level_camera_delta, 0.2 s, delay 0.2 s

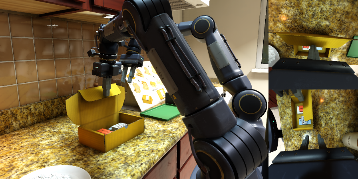R -40 135 958, -26 91 -33, -79 0 62, 30. L -113 161 799, -11 99 9, 62 0 78, 0. Base. Camera 341, 0 19 98, 100 2 0

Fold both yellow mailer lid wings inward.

R500500500 L503499495500500500500 B500500500
